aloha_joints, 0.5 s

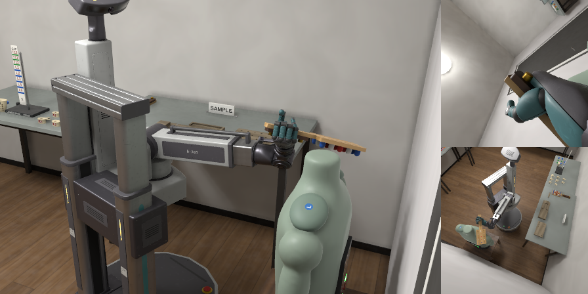R joints 71 95 53 -142 -78 -89, 123 -555 1209, 2 -7 100, -89 -46 -2, 0, tips 20 43 115, 18 32 74, 5 28 75, -5 29 66, -16 32 92. Torso joints 466. Base. Camera -990 -1329 1673, 67 62 -40, 69 -73 2
[1.234, 1.655, 0.053, -2.482, -1.356, -1.551, 0.00, 0.020, 0.043, 0.115, 0.018, 0.032, 0.074, 0.005, 0.028, 0.075, -0.005, 0.029, 0.066, -0.016, 0.032, 0.092, 0.466, 0.000, 0.000, 0.000]

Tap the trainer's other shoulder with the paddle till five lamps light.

[1.217, 1.684, 0.056, -2.453, -1.360, -1.557, 0.00, 0.020, 0.044, 0.115, 0.020, 0.032, 0.072, 0.005, 0.028, 0.074, -0.005, 0.030, 0.063, -0.016, 0.033, 0.092, 0.466, 0.000, 0.000, -0.001]
